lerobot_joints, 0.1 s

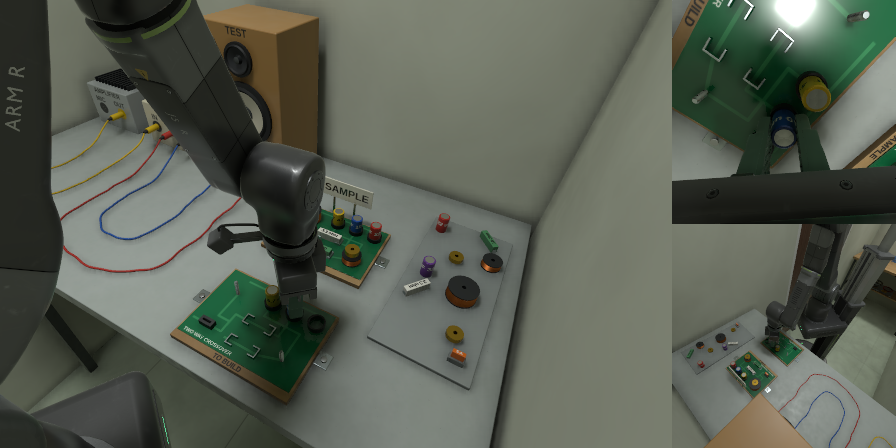R joints -35 41 115 -1 24 51, 378 146 843, 0 0 -100, 25 97 0, 20. Torso joints 477. Base. Camera 243 -175 1310, 40 64 -66, 87 -50 5
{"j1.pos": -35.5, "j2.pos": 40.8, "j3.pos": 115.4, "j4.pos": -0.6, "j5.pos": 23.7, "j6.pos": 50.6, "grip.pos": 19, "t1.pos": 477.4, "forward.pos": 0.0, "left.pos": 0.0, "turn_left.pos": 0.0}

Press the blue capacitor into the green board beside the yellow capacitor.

{"j1.pos": -35.4, "j2.pos": 42.7, "j3.pos": 115.4, "j4.pos": -0.6, "j5.pos": 21.9, "j6.pos": 50.6, "grip.pos": 0, "t1.pos": 476.5, "forward.pos": 0.1, "left.pos": -0.1, "turn_left.pos": 0.0}
